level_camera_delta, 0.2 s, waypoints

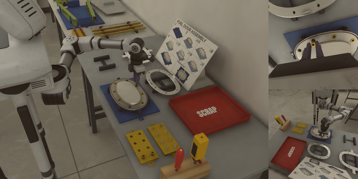R 20 859 1171, 0 100 0, 41 0 -91, 16. Base. Camera 1788, 1 62 79, 100 -1 0

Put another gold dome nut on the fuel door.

R500504500500500500484 B500500500
